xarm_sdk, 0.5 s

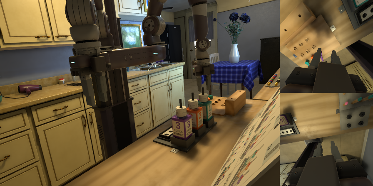R 284 -373 229, -1 1 -100, 1 -100 -1, 30. L 306 247 116, 1 -1 -100, -71 -71 0, 35. Base. Camera 715 -634 347, -69 69 -23, 72 68 -11
right.set_servo_cartesian([284.4, -373.3, 228.8, -179.6, 0.4, 0.8])
right.set_gripper_position(272)
left.set_servo_cartesian([306.2, 247.0, 116.1, 179.9, -0.6, -45.1])
left.set_gripper_position(318)
base.move(0.0, 0.0, 0.0)

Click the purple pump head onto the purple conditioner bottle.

right.set_servo_cartesian([284.8, -373.3, 228.7, -179.6, 0.4, 0.8])
left.set_servo_cartesian([284.8, 295.7, 77.2, 180.0, -0.4, -24.2])
